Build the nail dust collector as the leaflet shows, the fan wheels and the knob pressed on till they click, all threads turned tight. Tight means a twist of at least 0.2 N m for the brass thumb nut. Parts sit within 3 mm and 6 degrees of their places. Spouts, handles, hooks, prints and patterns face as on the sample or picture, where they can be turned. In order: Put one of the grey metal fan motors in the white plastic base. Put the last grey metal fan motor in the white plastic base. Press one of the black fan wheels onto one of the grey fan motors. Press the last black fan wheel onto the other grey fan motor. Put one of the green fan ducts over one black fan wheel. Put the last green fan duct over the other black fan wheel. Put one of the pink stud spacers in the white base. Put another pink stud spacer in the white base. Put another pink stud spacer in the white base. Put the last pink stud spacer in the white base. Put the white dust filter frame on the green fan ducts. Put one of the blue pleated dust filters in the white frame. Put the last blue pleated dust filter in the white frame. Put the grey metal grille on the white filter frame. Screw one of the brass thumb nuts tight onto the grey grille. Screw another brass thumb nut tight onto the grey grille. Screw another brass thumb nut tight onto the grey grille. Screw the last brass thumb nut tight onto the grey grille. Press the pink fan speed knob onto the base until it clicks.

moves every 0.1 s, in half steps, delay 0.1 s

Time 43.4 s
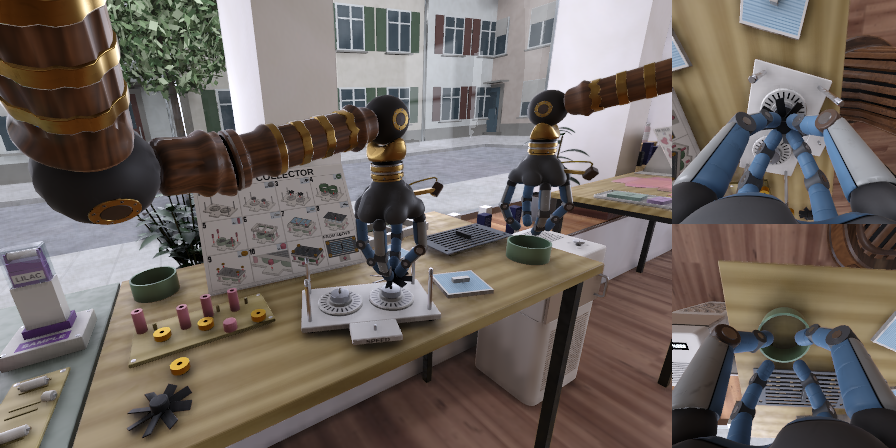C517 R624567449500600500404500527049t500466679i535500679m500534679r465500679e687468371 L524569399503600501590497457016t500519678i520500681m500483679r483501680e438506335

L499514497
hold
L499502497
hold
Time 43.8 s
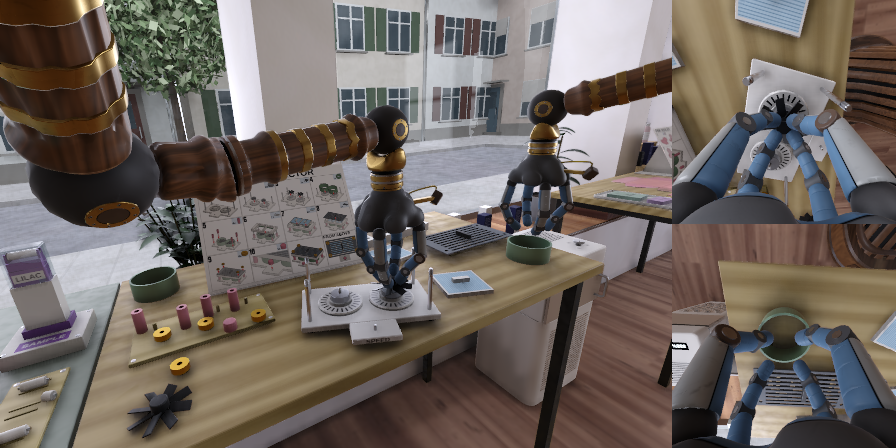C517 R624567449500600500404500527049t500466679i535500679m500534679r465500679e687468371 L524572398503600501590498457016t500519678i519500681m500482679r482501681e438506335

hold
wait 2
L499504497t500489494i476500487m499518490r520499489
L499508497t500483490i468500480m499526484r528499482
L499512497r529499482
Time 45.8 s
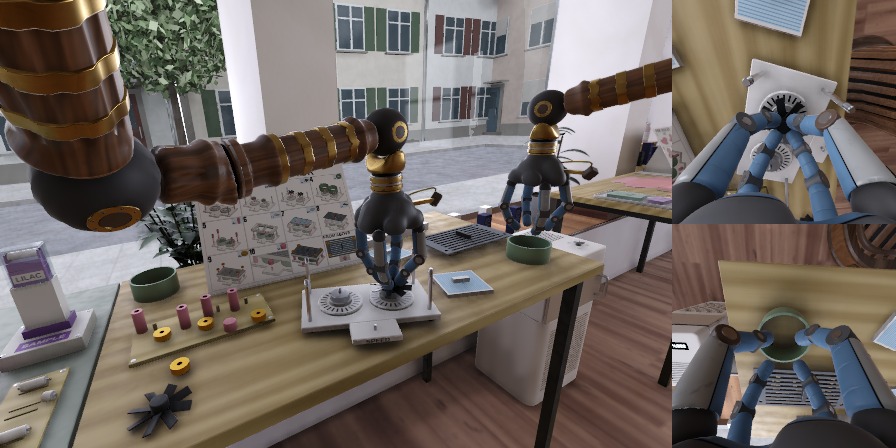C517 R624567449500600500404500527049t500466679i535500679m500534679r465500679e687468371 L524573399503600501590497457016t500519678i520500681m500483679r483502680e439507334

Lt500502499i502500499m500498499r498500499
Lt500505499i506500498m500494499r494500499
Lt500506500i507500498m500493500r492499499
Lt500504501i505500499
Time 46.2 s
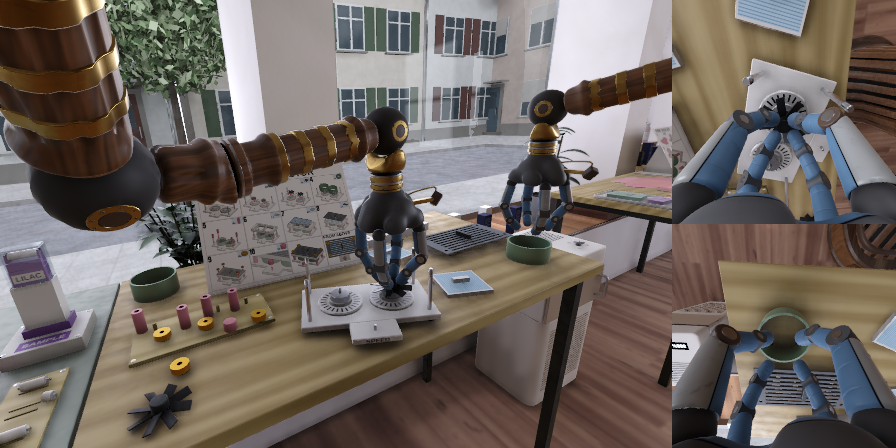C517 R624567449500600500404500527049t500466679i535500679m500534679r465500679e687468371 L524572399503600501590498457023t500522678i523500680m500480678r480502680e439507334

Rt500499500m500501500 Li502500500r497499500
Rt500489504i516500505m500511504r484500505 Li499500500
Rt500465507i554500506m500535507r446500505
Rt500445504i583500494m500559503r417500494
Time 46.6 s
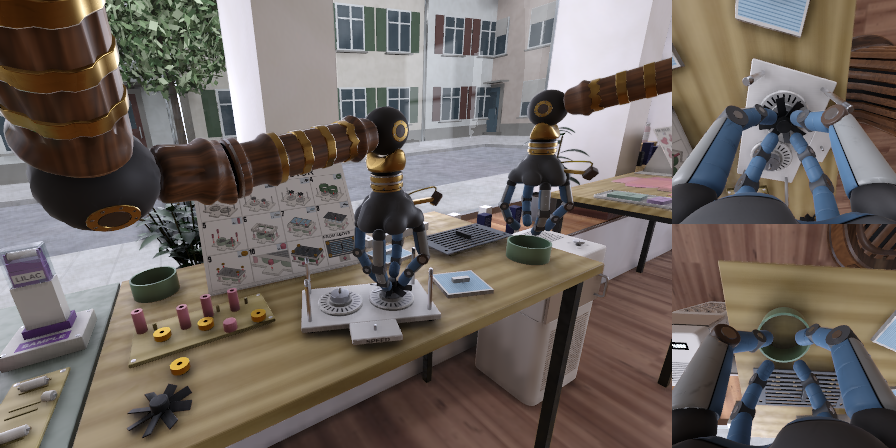C517 R624567449500600500404500527050t500465679i536500679m500535679r464500679e687468371 L524572399503600501590498457032t500526679i527500679m500474679r474501679e439507334

Rt500443497i581500482m500562496r419500482
Rt500460493i560500474m500544493r440500474
Rt500479494
Rt500491497i516500487r485500488
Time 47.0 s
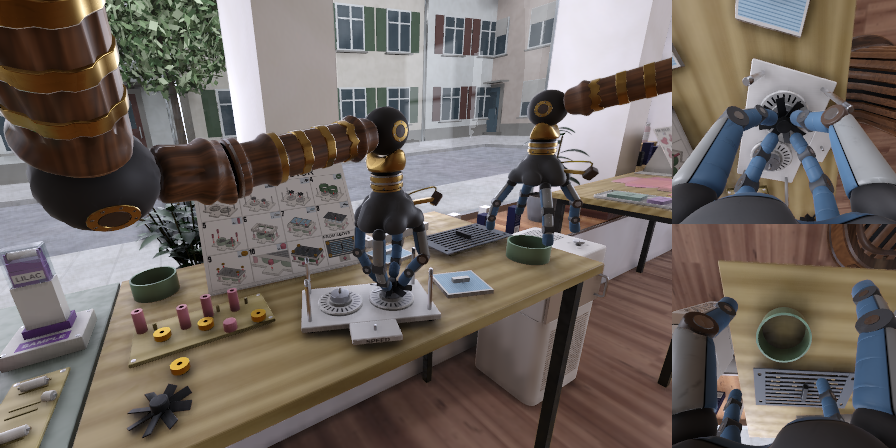C517 R624567449500600500404500527184t500399681i630500670m500602681r371500670e687468371 L524573399503600501590498457033t500526679i526500679m500474679r474500679e439507334

Rr493500494
Rt500499500
Rt500508501m500497500 L499498497
R499500497t500514501m500492500 L498488495e497492510
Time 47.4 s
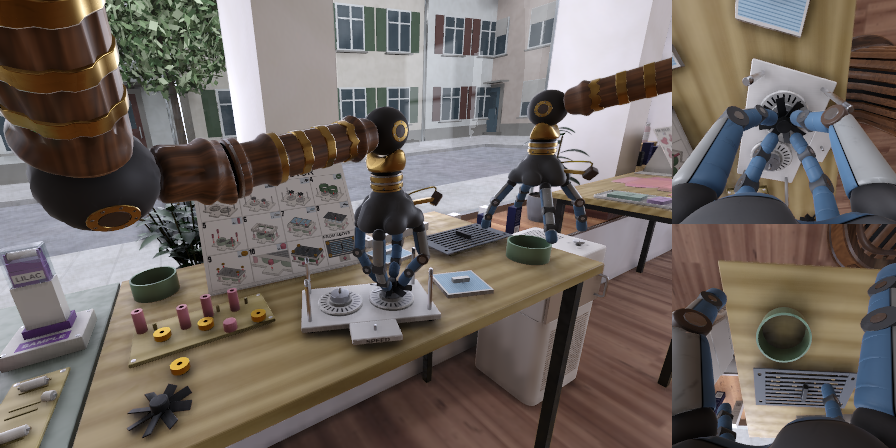C517 R624567449500600500404500527195t500390678i642500661m500610679r355500658e687468371 L524573399503600501590498457033t500526679i526500679m500474679r474500679e439507334

Rt500512500m500489500 L495476493t500501500i502500500m500498500r499500500
R499502497t500508499m500489499 L483466480
R499502497t500505499m500490499 L469464464
R500504496t500504500m500489500 L448476443499500502500t500501500e455502460
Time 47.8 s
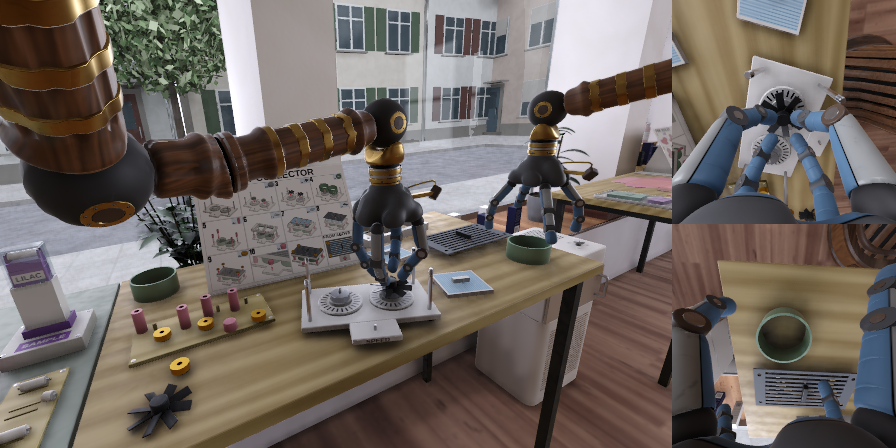C517 R624568449500600500404500527174t500404679i641500662m500598679r355500658e687468371 L522568397503600501590498457034t500527679i527500679m500473679r473501679e436506334

R500504496t500505500m500488500 L433490429e443506440
R499502497t500507500m500488500 L427498422e439508430
R497502496t500508500m500488500 L426502421e440504423
R499502497502498501500t500508500m500488500 L421504425e441498421
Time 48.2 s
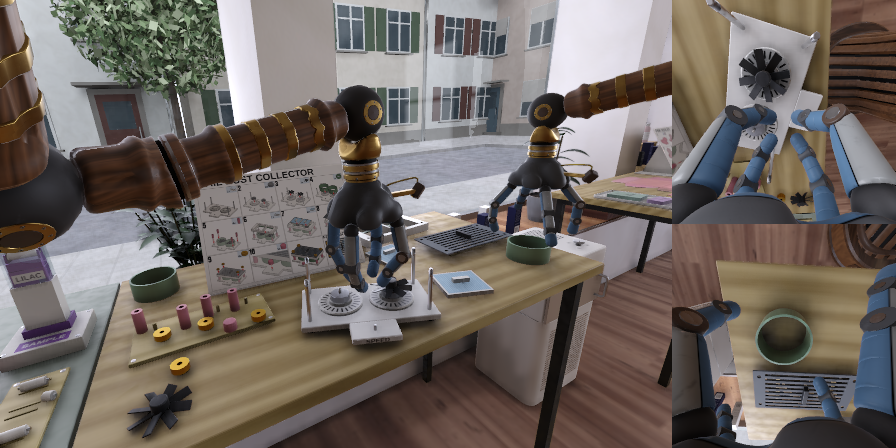C517 R624569449500600500404500527153t500411679i641500662m500584679r355500658e687469371 L509565383503600502590498457036t500528679i528500679m500472679r473501679e424507320

Rt500507500m500488500 L417506432e441490421
R499500497500500500500t500507500m500495500 L414510435496500503500e442484420
Rt500508500m500495500 L412514439e442478418
R499500497t500509500 L409514439e443474416
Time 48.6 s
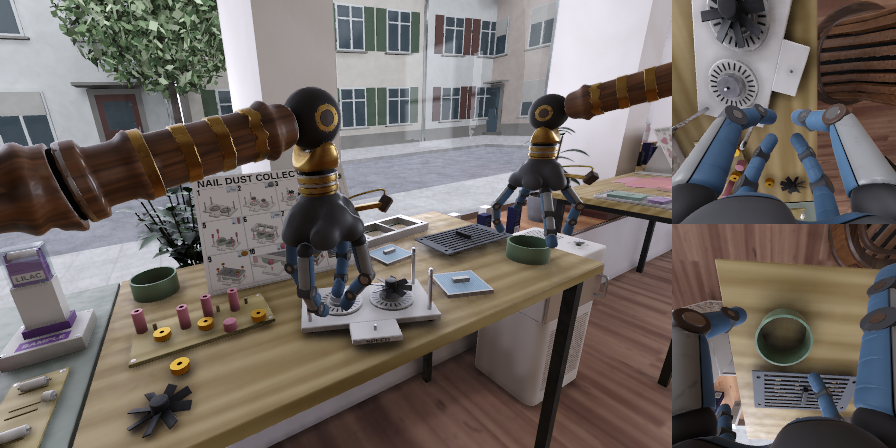C517 R624570449500600500403500526131t500420679i641500662m500571679r355500658e687469371 L492566368502600502590499457036t500528679i528500679m500472679r473501679e410506301

Rt500508500 L409514439e447470413
Rt500499500i504500496m500496500 L410512442e451464413
Rt500502500i503500498m500491499r503500503 L408512448499500502500e458460414
Rt500501500i505500496m500499500r499500500 L405512453e462456419
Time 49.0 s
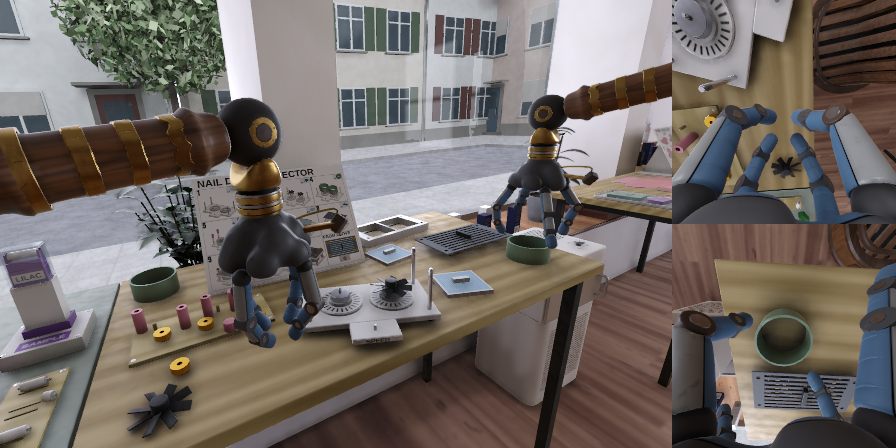C517 R624570449500600500404500526119t500429679i641500662m500568679r355500658e687469371 L472569356502600501590499457036t500528679i528500679m500472679r473501679e398499281

Rt500507500i504500497m500496500r501500501 L402514458
Rt500503500i503500497m500505501r499500499 L401514462497500501500
Rr499500499 L401512465
Rm500504500r496500496 L411512467499500502500
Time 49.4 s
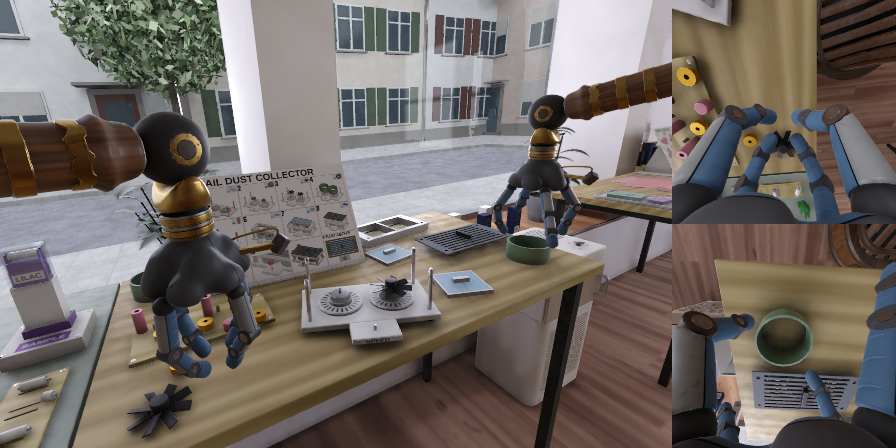C517 R624570449500600500404500526112t500433679i644500659m500564679r357500660e686469371 L451572347501600501590499457036t500528679i528500679m500472679r473501679e390490262

L425510472e485464454
L447506480
Rr496500496 L468502488
Rr497500497 L486500493
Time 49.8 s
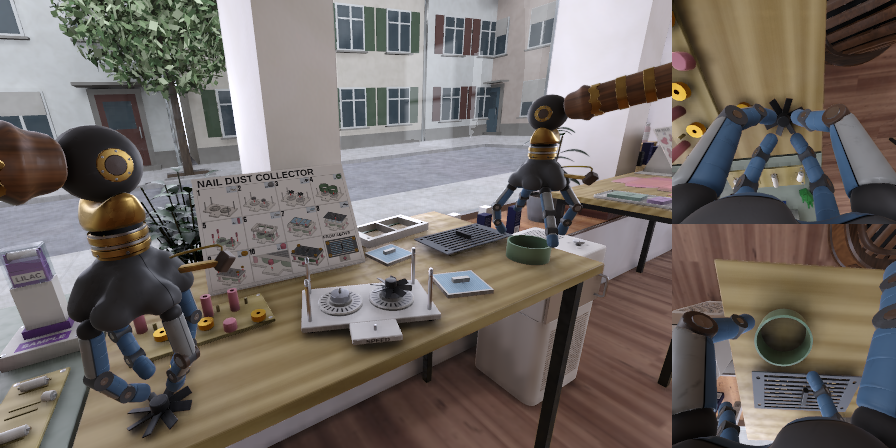C517 R624570449500600500404500526116t500432679i646500657m500568679r357500660e686469371 L436574341500600500590500457036t500528679i528500679m500472679r473500679e387482250

hold
L501500498
Rr497500497
L499502497
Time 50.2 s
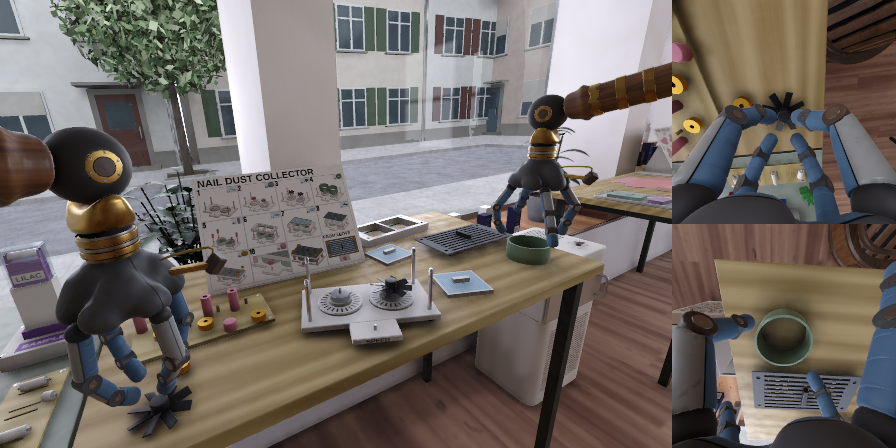C517 R624570449500600500404500526116t500432679i646500657m500568679r358500661e686469371 L433575340500600500590500457036t500528679i528500679m500472679r473501679e387482249

L499512497
Rr497500497 L501524498
L501534498
Rr497500497 L501538498t500497500i496500500m500503500r504499500
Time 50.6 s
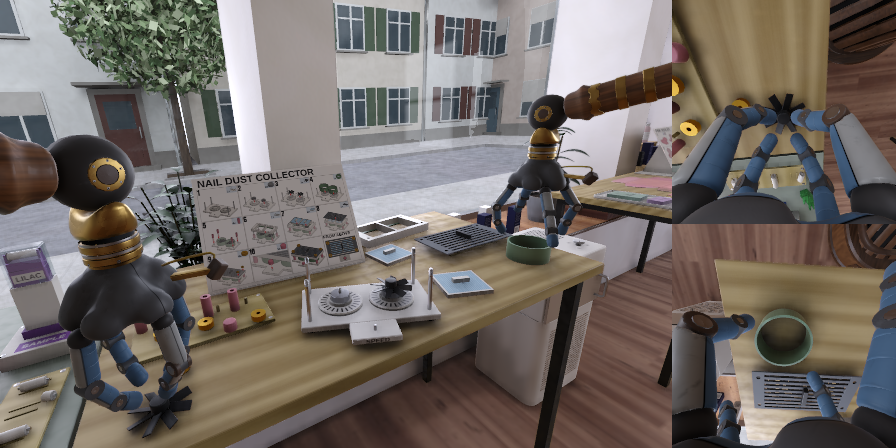C517 R624570449500600500404500526116t500432679i646500657m500568679r359500662e686469371 L433578340500600500590500457036t500528679i528500679m500472679r473501679e388483249

Rr497500497 L501532498t500495500i494500500m500506500r506499500
Rr494500495 L499522497t500495500
L499510497t500495500i494500500m500506500r506500500
Rr493500493 Lt500495500i495500500m500505500r505500500
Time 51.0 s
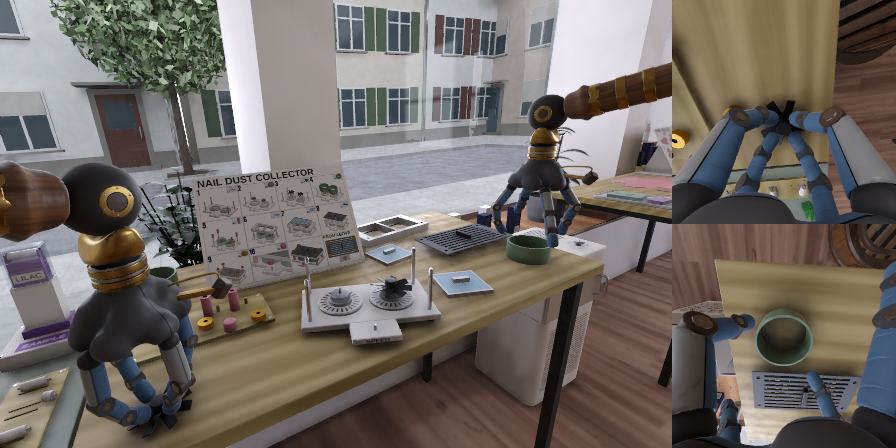C517 R624570449500600500404500526116t500432679i646500657m500568679r360500663e686469371 L433584341500600500590500457027t500524679i523500679m500477679r478500679e390486250

R498498499r497500497 Lt500495500i495500500m500505500r505500500
Rr498500498 Lt500495500i500500499m500500499r499500500
Rr496500496 Lt500498499i496500498m500504498r504500498
Lt500496497i491500496m500508496r508500496
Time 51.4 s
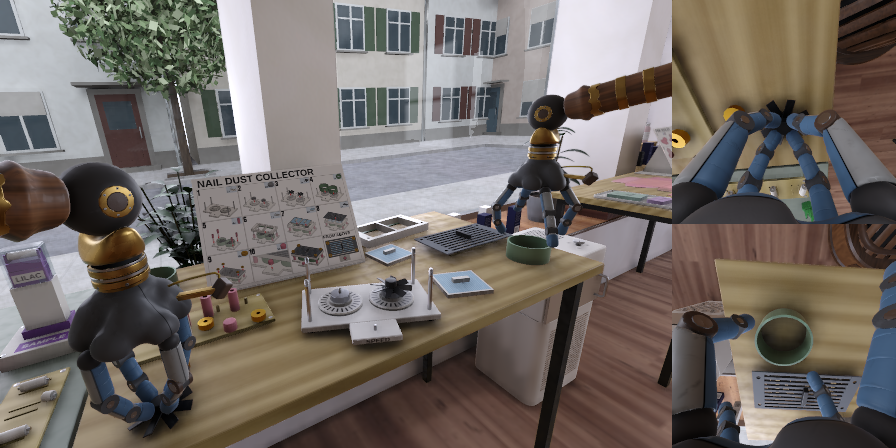C517 R624570449500600500404500526116t500432679i646500657m500568679r357500660e686469371 L433584341500600500590500457018t500519679i520500679m500481679r481500679e390486250

Lt500495496i488501494m500513494r512501494
Li489500494m500512494r511500494
L500502496i490500495m500510495
L500492496r510499495
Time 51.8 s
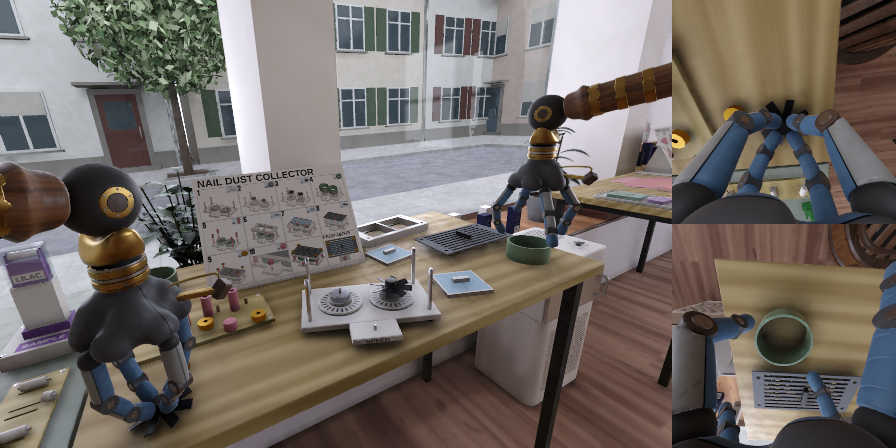C517 R624570449500600500404500526116t500432679i646500657m500568679r357500660e686469371 L433584341500600500590500457017t500518678i518500678m500482678r482500678e390486250

L501478498
L505456503e489480513
L516442512
L538440532
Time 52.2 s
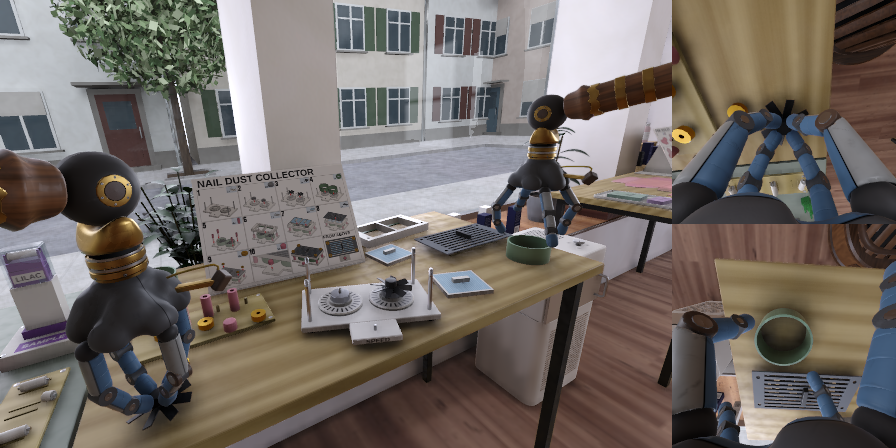C517 R624570449500600500404500526116t500432679i646500657m500568679r357500660e686469371 L433581341500600500590500457017t500519678i518500679m500482678r482500678e388484250

L562446551
L573454561e507520599
L576460562e510520606
L576462562e519522605
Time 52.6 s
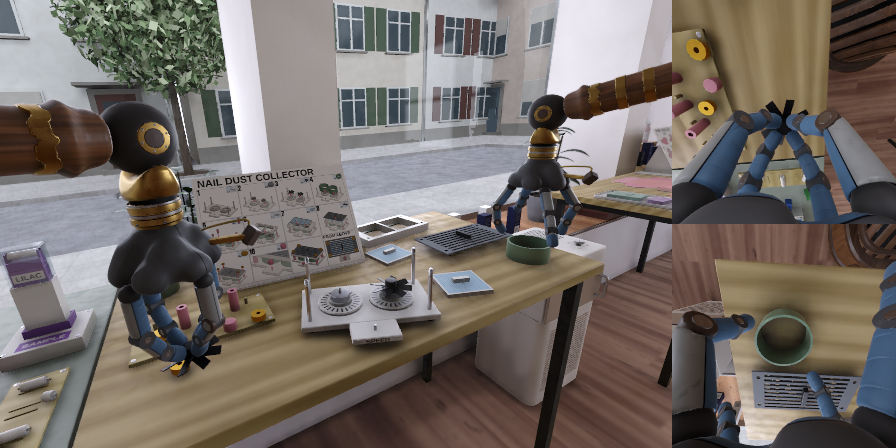C517 R624570449500600500404500526116t500432679i646500657m500568679r357500660e686469371 L445567351500600500590500457017t500518678i518500679m500482678r482500678e388486265

L575462564e525522606
L576462562e530516606
L576464562e534512606
L575468564e540510605
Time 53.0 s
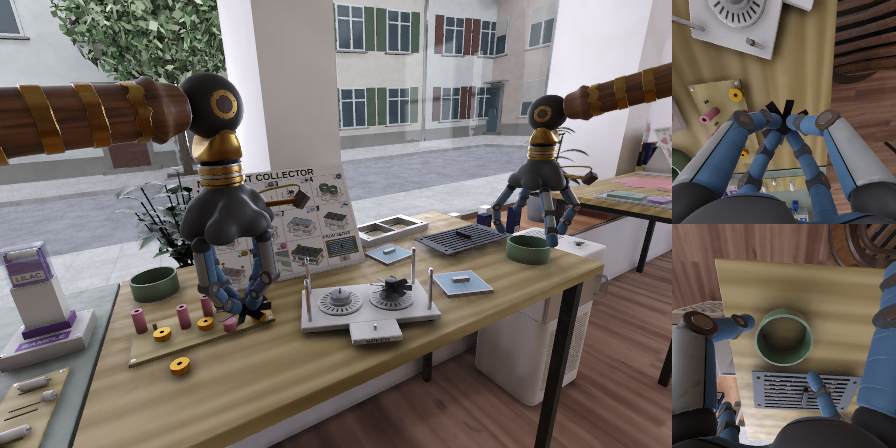C517 R624570449500600500404500526116t500432679i646500657m500568679r357500660e686469371 L462559366500600499590500457017t500518678i518500679m500482678r482500678e393490288

L577476565e547510604
L579486566e552508602
L581494567e557506597
L579500566e562504591
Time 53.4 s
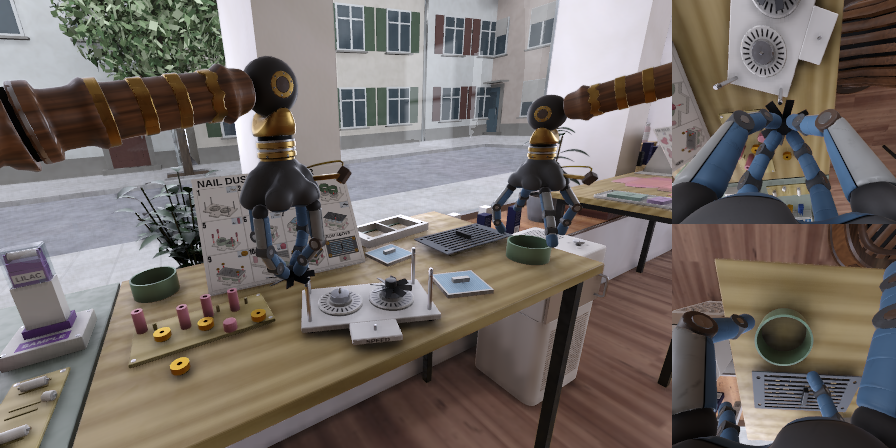C517 R624570449500600500404500526116t500432679i646500657m500568679r357500660e686469371 L479554381500600499590500457017t500518678i518500679m500482678r482500678e403492311

L576506562e562502582
L561528548
L539548533
L517544515
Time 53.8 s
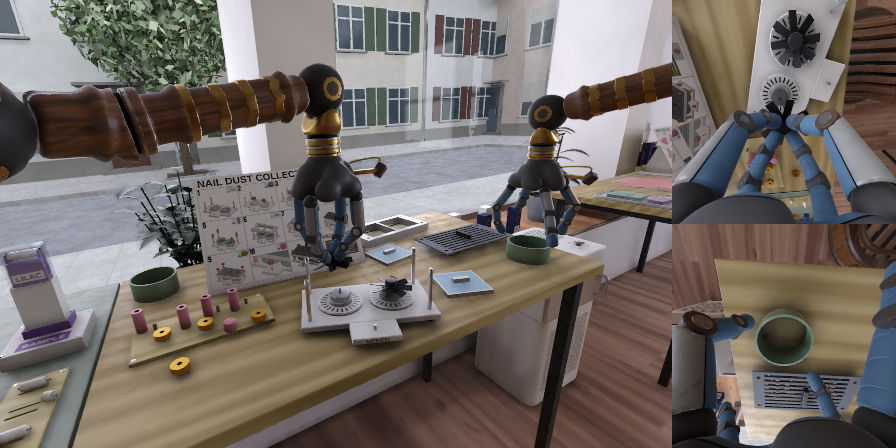C517 R624570449500600500404500526116t500432679i646500657m500568679r357500660e686469371 L496557394500600499590500457017t500518678i518500679m500482678r482500678e416493328

L502530501m501510495r510498495
L496516496
hold
hold
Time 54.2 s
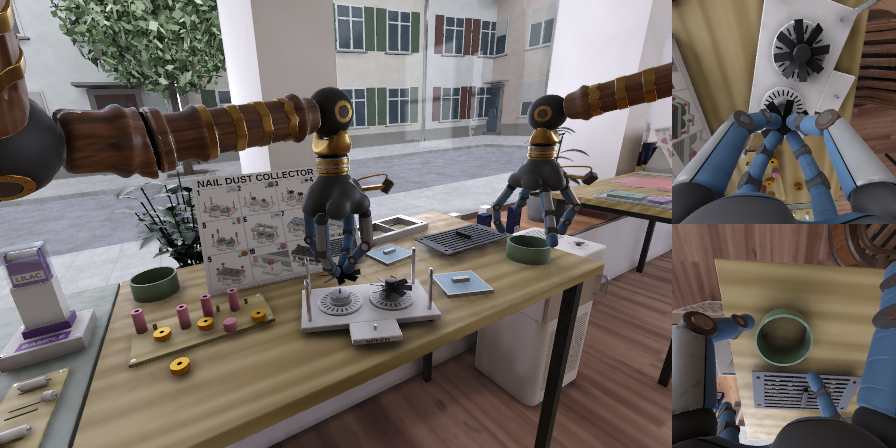C517 R624570449500600500404500526116t500432679i646500657m500568679r357500660e687469371 L498564397500600500590500457017t500518678i519500679m500482678r482500678e419496328

hold
L499514497
L497530496e504504497
L497532496
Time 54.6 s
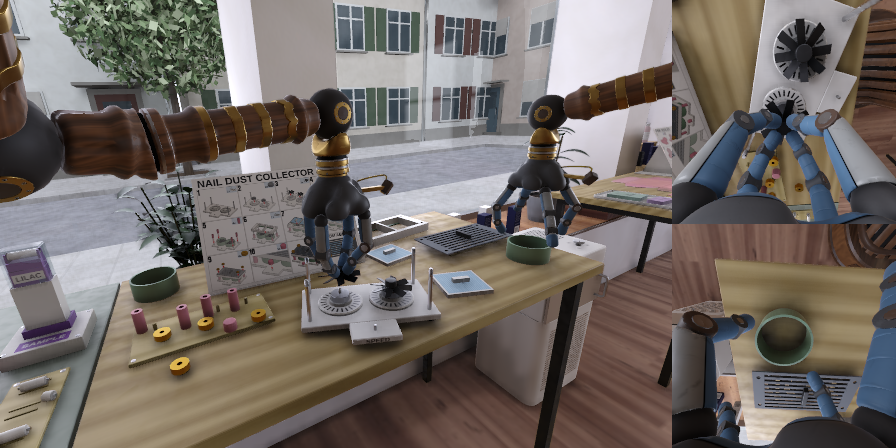C517 R624570449500600500404500526116t500432679i646500657m500568679r357500660e686469371 L498564397500600500590500457017t500518678i519500679m500482678r482500678e419497328

L499524497
L499518497
L499512497
L501506498
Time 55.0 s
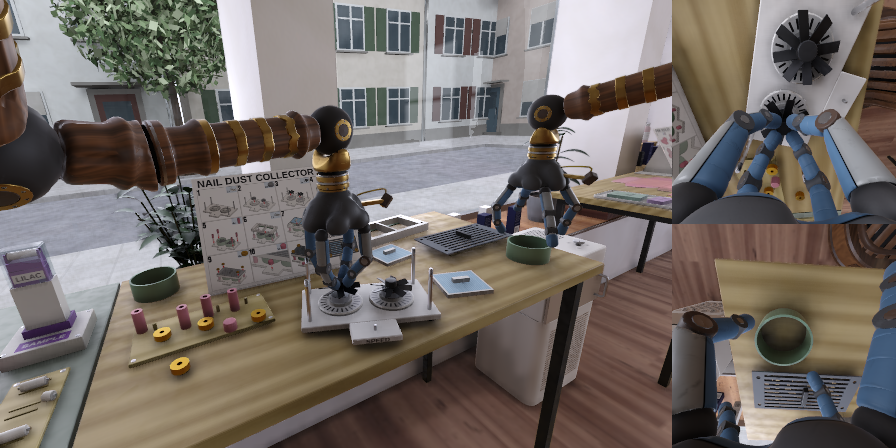C517 R624570449500600500404500526116t500432679i646500657m500568679r357500660e686469371 L498571397500600500590500457017t500518678i519500679m500482678r482500678e420498327

hold
L499498497
hold
hold
hold
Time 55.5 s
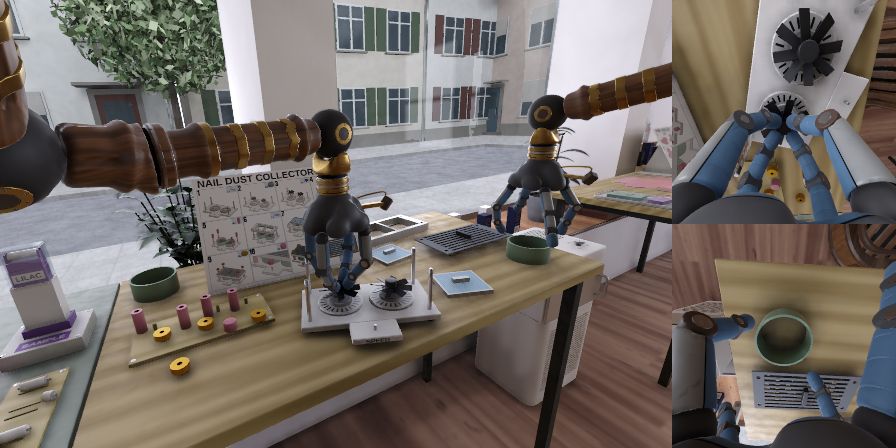C517 R624570449500600500404500526116t500432679i646500657m500568679r357500660e686469371 L498572397500600500590500457017t500518678i519500679m500482678r482500678e420499327

L499504497t500490495i483499491m500517491r517499491
L499510497t500484491i475499485m500525485r525499485
L500512496t500484490i474499484m500525484r525499484
L500514496r525499484
L499520497
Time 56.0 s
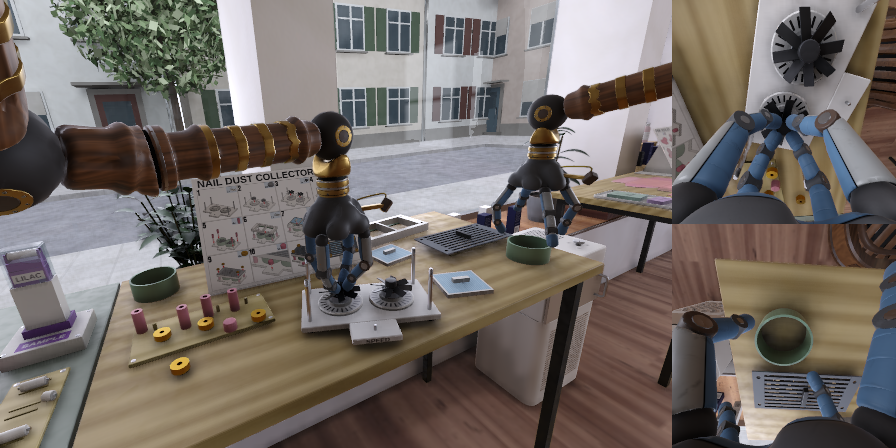C517 R624570449500600500404500526116t500432679i646500657m500568679r357500660e686469371 L498573397500600500590500457016t500518678i518500678m500482678r483500678e420499326

L499524497i475500484r525500484
Lt500484491
hold
hold
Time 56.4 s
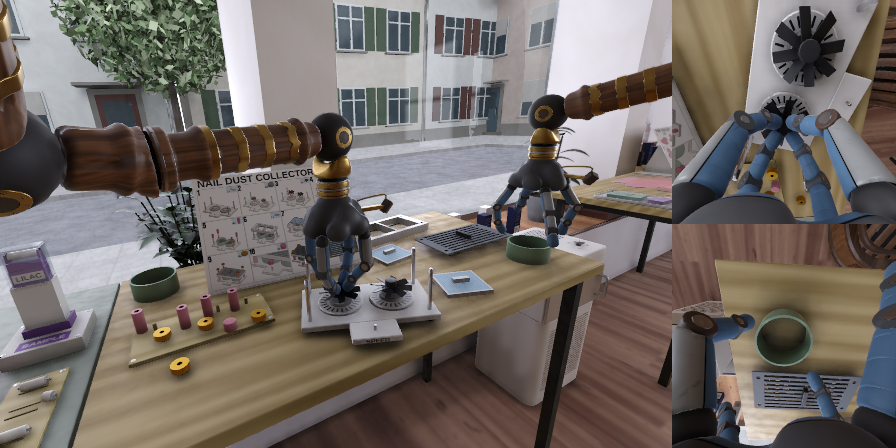C517 R624570449500600500404500526116t500432679i646500657m500568679r357500660e686469371 L498574397500600500590500457015t500518678i518500678m500483678r483500678e421500326

R498510499 L499516497t500486492i478500487m500521487r522500487
R498524499 L500508496t500488493i480500489m500519489r520500489
R499534497 L500502496t500489494i482500490m500518490r518500490e500496504
R501534498t500503500m500497500r497500497 L499496497t500492496i487500493m500513493r514500493
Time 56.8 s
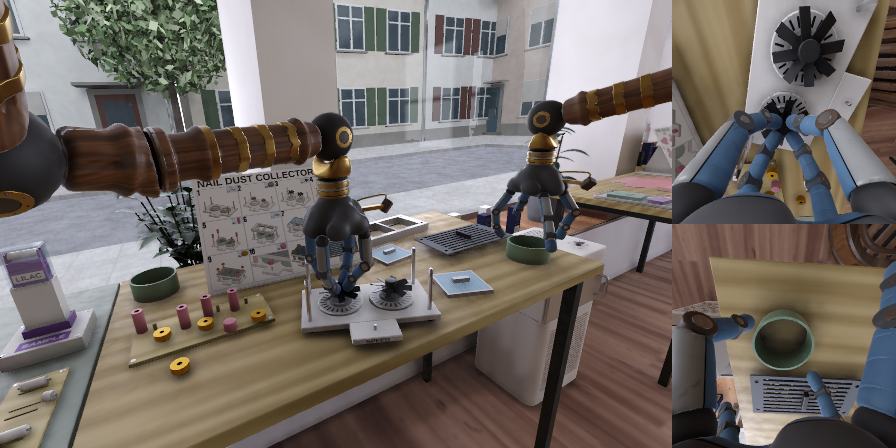C517 R624574449500600500403500526116t500432679i646500657m500568679r357500660e685471371 L498574397500600500590500457016t500518678i518500678m500483678r483500678e421500326

R502528496t500505500m500495500 L500494496t500497499i495500498m500505498r505500498
R500518496t500505500m500495500 L500494496t500500499i500500499m500499500r500500499
R500506496t500505500m500495500 Lt500501499i501500499r499500499
R499500497t500505500m500495500 Lt500501499i501500499m500499499r499500499
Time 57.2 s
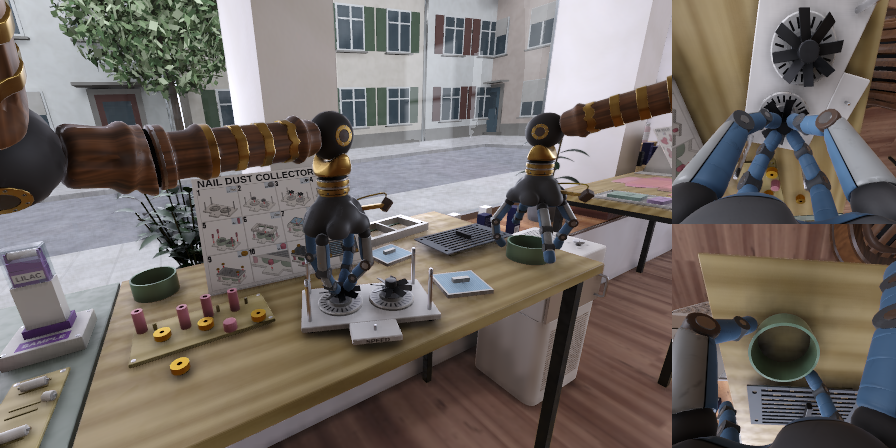C517 R624580449500600500404500526107t500437679i646500657m500564679r358500661e684474371 L498573397500600500590500457019t500520678i519500679m500481679r481500679e420499327

Rt500505500m500495500 Lt500502499i502500499m500498499r498500499
Rt500505500m500495500 Lt500505500i505500500m500495500r495500500
Rt500505500m500495500 Lt500505501m500494501r494500501
Rt500502499i499500501m500497499 Li504500501
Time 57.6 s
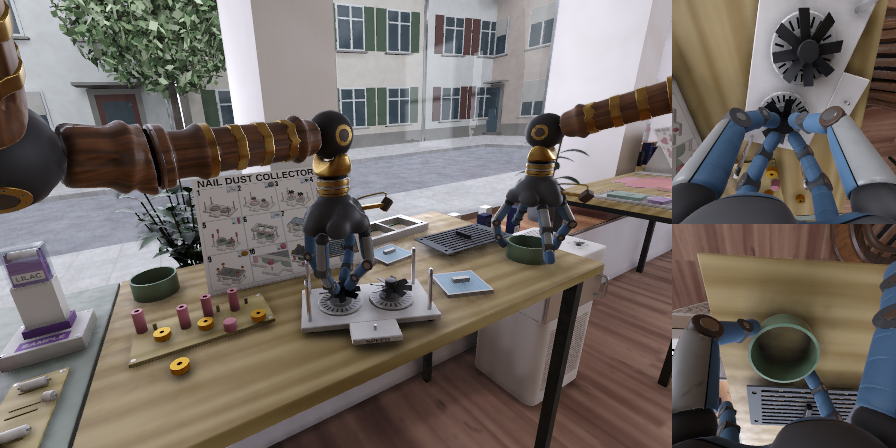C517 R624580449500600500404500526098t500442679i646500657m500559679r358500661e684475371 L498573397500600500590500457026t500523678i523500678m500478678r478501678e420499327

Rt500506498i495500504m500491498r499500499 Li503500501
Rt500510497i493500506m500485496r503500503
R499496497t500511497i492500506m500484496r507500505 L499496497m500499500
R499486497i492500506r508500506 L499488497t500501500
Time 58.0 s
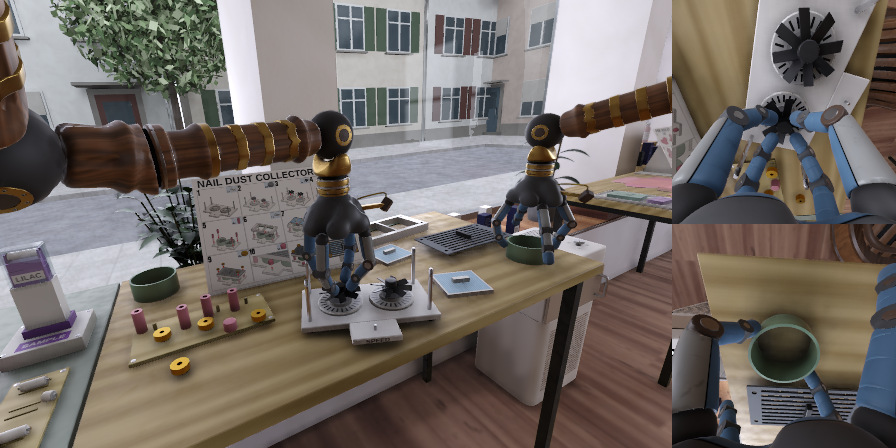C517 R624580449500600500404500526095t500443678i641500662m500558678r360500663e684475371 L498573397500600500590500457031t500525678i526500679m500475679r475501679e420499327

R497472496t500511498i492500506m500484497r508500506 L499474497
R488456492i492500505r508500505 L497454496
R472444484i492500505r507500504 L489438495e486476511
R446448469i492500505 L463438488e466472492
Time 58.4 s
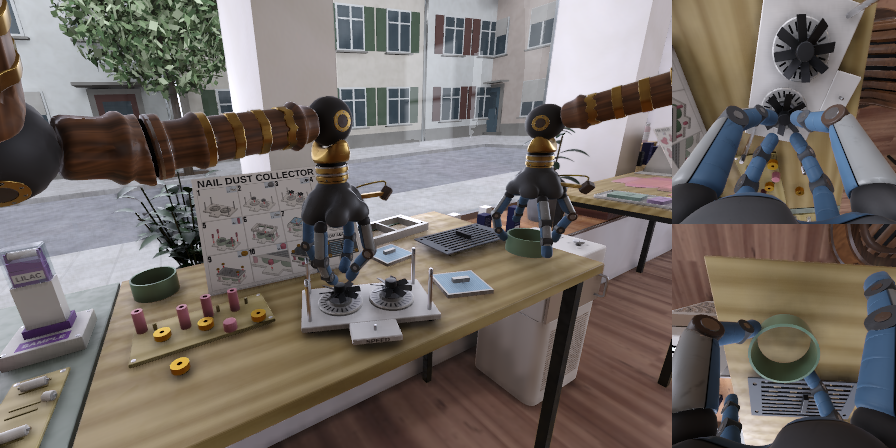C517 R622573449500600500404500526095t500443679i631500669m500558679r371500671e685472371 L498565397500600500590500457033t500526678i526500679m500474679r474501679e419497327

R424458460i492500505r506500503 L431450481503504499500e449474468
R410466453i491500505r507500504 L409472477503506499500e441482444
R406468451i491500504r507500504 L398492476503506499500e442484433
R408470452i493500503r506500503 L395504477501506498500e445484430
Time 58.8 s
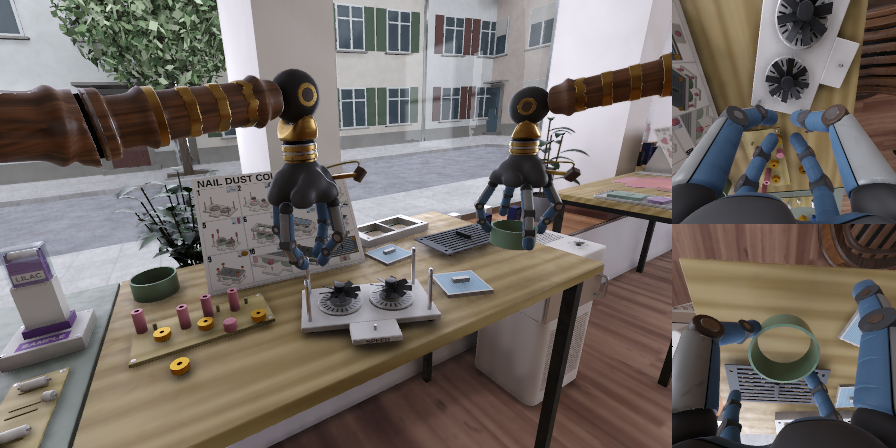C517 R605565440500600501404500526095t500444679i621500674m500558679r378500674e684471373 L482557393501600502589500454033t500526678i526500679m500474679r474501679e409492320

R410472451 L394508479501506498500e450484430
R410474451 L395508486503506499500e457482434
R410474453r502500501 L395508491503506499500e463480439
R408472452 L394508501503506499500e470480452
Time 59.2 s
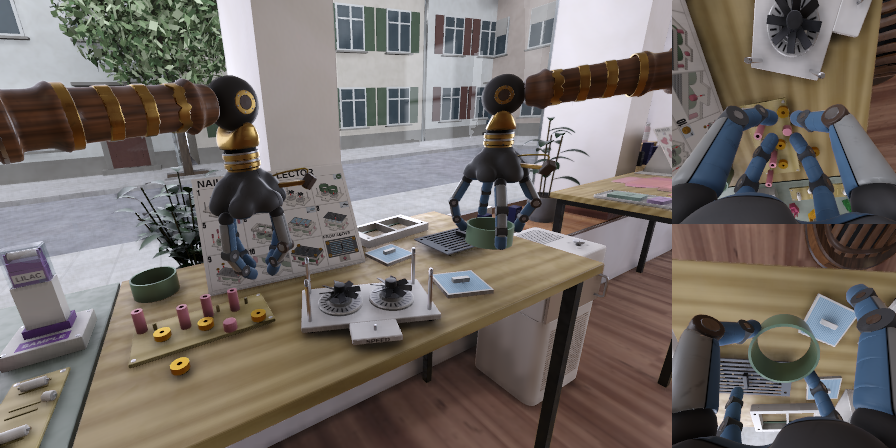C517 R586559430500600501404500527095t500444679i616500676m500558679r382500677e679475381 L459559390503600504587500450033t500526678i526500679m500474679r474501679e397489304

R407472449 L395510515503506499500e475480465
R408472452 L397510523503506499500e480480477
R410472453 L398510525503506499500e486482484
R410476451 L397508527503506499500e487482489
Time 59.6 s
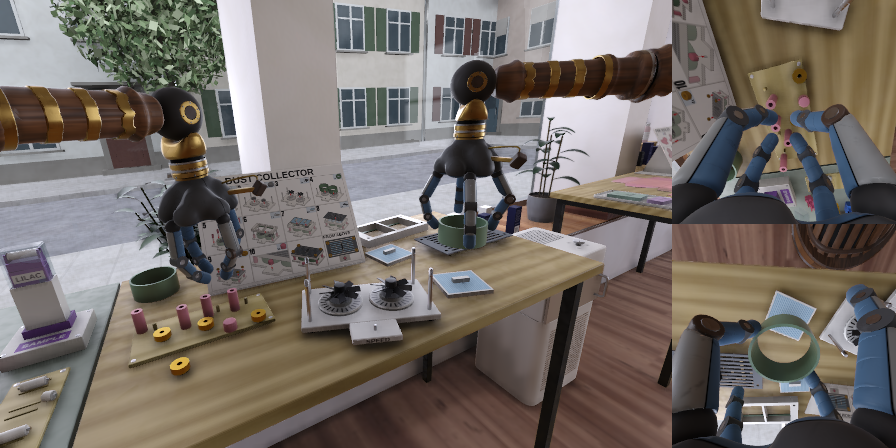C517 R565553420500600500404500527095t500444679i616500677m500558679r384500677e668480392 L436561394504600506584500446033t500526678i526500679m500474679r474501679e392484295

R409478450 L400510531504506500500e490484497
R406486451 L404510540504506500500e496486513
R405492448 L408508550504506500500e503486530
R407498449e404522550 L416508561504508497500e508486546
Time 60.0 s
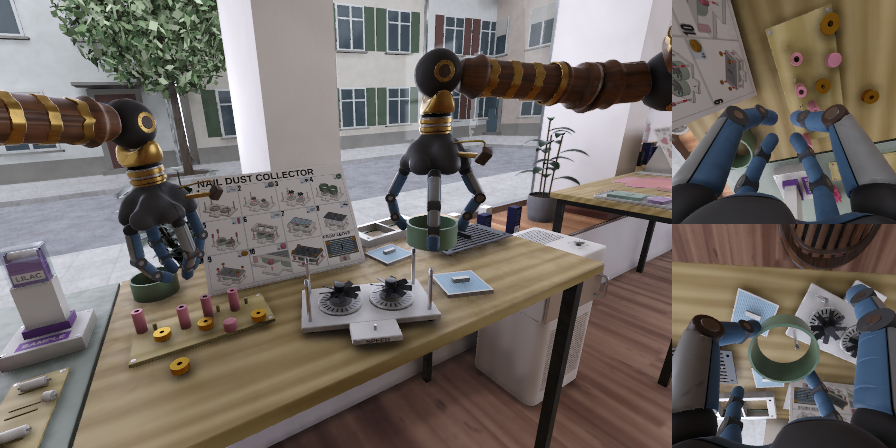C517 R545549409500600500404500526095t500444679i616500677m500558679r384500677e651487403 L414563402506600507581500442033t500526678i526500679m500474679r474501679e389481294

R410502451e405494562 L422508566505506498500e514486558
R424516460e418494549 L425510570504506500500e519486565
R444530470e438512521 L424508567504506500500e524486572
R470532480 L434506561504506500500e527488571
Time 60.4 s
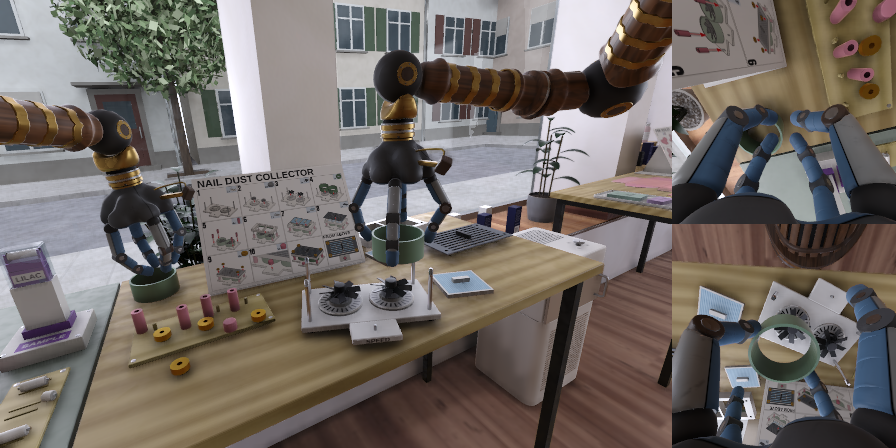C517 R528551401501600500404501526095t500444679i616500677m500558679r384500677e631488415 L399566415508599509579499438033t500526678i526500679m500474679r474501679e392477306

R491522491 L446504551504504502500e530488566
R502510496 L464502536504502502500e525492553
L480500522
R503500499 L492500507
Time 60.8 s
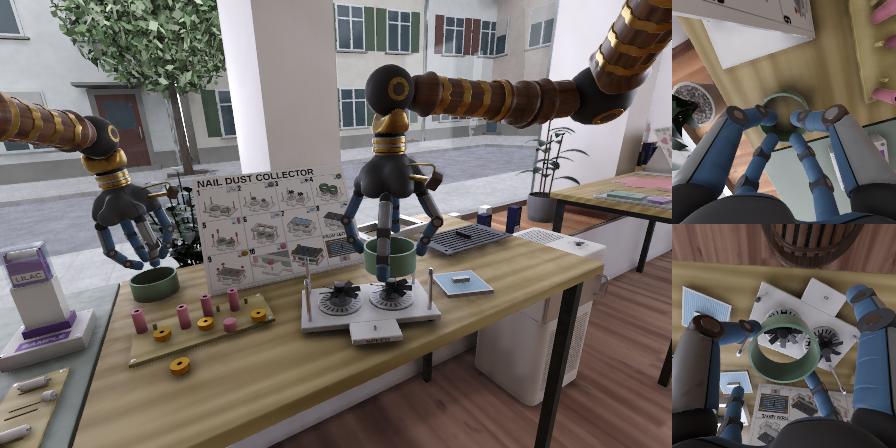C517 R524556399500600500404500526095t500444679i616500677m500558679r384500677e626491414 L385567427510599510576499435033t500526678i526500679m500474679r474501679e397474318

hold
R501498498 L501500498
hold
hold
hold
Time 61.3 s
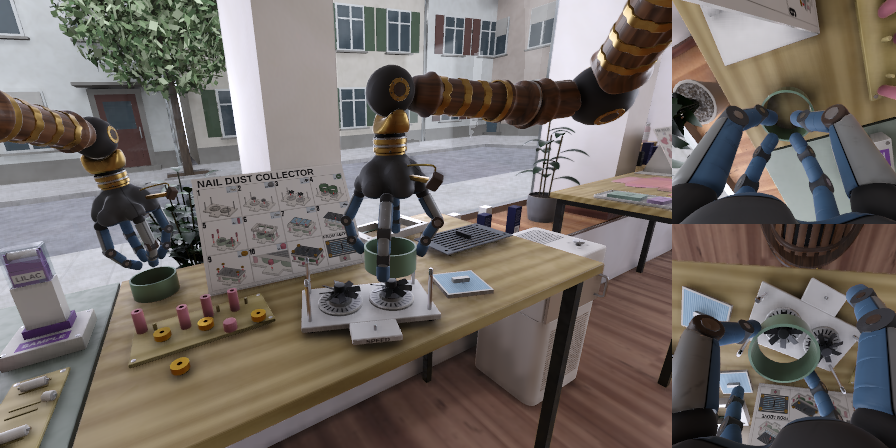C517 R524557399500600500404500526095t500444679i616500677m500558679r384500677e627491414 L385568428509599511576500435033t500526678i526500679m500474679r474501679e398474320

hold
R503498499 L504496497
hold
R503498499
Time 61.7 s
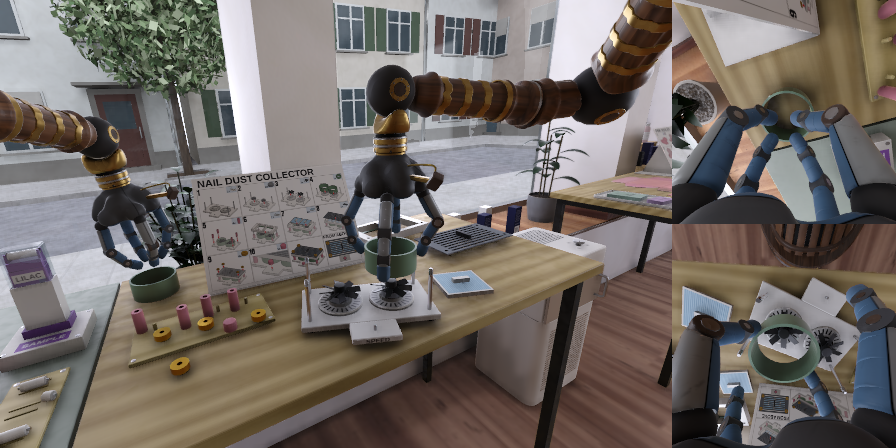C517 R524557399500600500404500526095t500444679i616500677m500558679r384500677e627491414 L385567428509599511576500436033t500526678i526500679m500474679r474501679e398474320

hold
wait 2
R501512498
R501528498
R502544496
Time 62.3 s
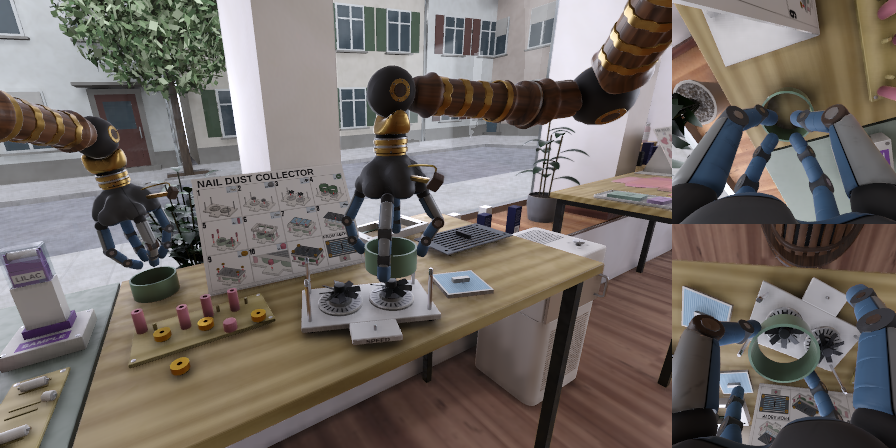C517 R524558399500600500404500526095t500444679i616500677m500558679r384500677e627492414 L385567428509599511576500436033t500526678i526500679m500474679r474501679e398474320

R502550496
R501550498
R501544498
R501530498
